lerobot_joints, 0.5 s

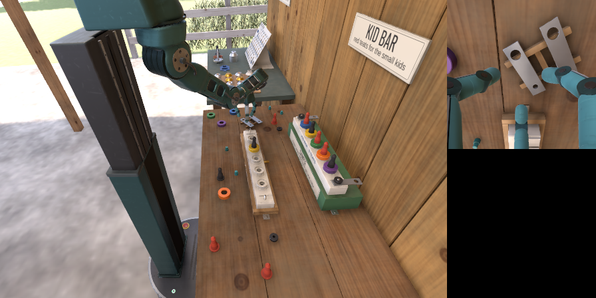R joints -55 42 52 40 -100 85, 313 455 62, 0 0 -100, 91 -42 0, 61, tips 0 -39 152, 33 19 153, -34 20 152. Torso joints 754. Base. Camera 271 -649 747, -6 77 -64, 100 4 -5
{"j1.pos": -55.1, "j2.pos": 42.1, "j3.pos": 52.1, "j4.pos": 39.8, "j5.pos": -99.6, "j6.pos": 85.1, "grip.pos": 41, "thumb_x.pos": 0.0, "thumb_y.pos": -39.2, "thumb_z.pos": 152.2, "index_x.pos": 33.2, "index_y.pos": 19.1, "index_z.pos": 152.8, "middle_x.pos": -33.9, "middle_y.pos": 19.6, "middle_z.pos": 152.4, "t1.pos": 754.1, "forward.pos": 0.0, "left.pos": 0.0, "turn_left.pos": 0.0}

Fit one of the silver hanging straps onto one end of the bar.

{"j1.pos": -55.2, "j2.pos": 42.3, "j3.pos": 44.3, "j4.pos": 39.2, "j5.pos": -93.7, "j6.pos": 80.2, "grip.pos": 36, "thumb_x.pos": 0.0, "thumb_y.pos": -35.0, "thumb_z.pos": 152.8, "index_x.pos": 30.4, "index_y.pos": 17.7, "index_z.pos": 152.6, "middle_x.pos": -30.6, "middle_y.pos": 17.3, "middle_z.pos": 152.6, "t1.pos": 754.1, "forward.pos": 0.0, "left.pos": 0.0, "turn_left.pos": 0.0}
